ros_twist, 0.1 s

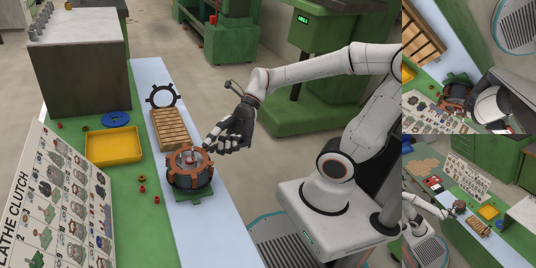R 461 -142 948, 91 42 -7, -13 13 -98, 0, tips 21 58 176, 23 76 178, 9 64 89, -14 61 79, -31 59 72. Base. Camera 710 506 1498, -27 -77 -59, -95 30 4

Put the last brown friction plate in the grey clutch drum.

twist: {linear: {x: -0.012, y: -0.003, z: -0.004}, angular: {x: 0.00, y: 0.00, z: 0.00}}
gripper: {position: 0.000}
thumb: {thumb_x: 0.000, thumb_y: 0.000, thumb_z: 0.000}
index: {index_x: 0.000, index_y: 0.000, index_z: 0.000}
middle: {middle_x: 0.000, middle_y: 0.000, middle_z: 0.000}
ring: {ring_x: 0.000, ring_y: 0.000, ring_z: 0.000}
little: {little_x: 0.000, little_y: 0.000, little_z: 0.000}
cmd_vel: {linear: {x: 0.000, y: 0.000}, angular: {z: 0.00}}
